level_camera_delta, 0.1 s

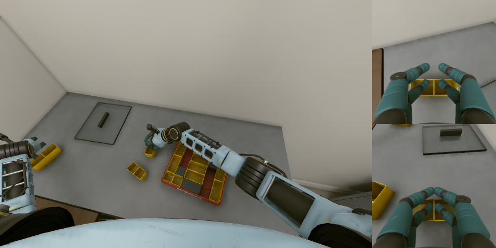R -177 647 340, -70 70 17, 24 0 97, 0, tips 19 -6 131, 19 7 132, -19 8 132, -19 -8 132. L -691 603 277, -61 70 37, 52 -1 86, 15, tips 19 16 131, 19 -16 131, -19 -16 131, -19 16 131. Base. Head 3 56. Camera 707, 0 83 56, 100 0 0

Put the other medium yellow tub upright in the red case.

R500485500t500504497i500493496m500490495r500510495 L500500500500500500499t500500500i500500500m500500500r500499500 B500500500 E500500
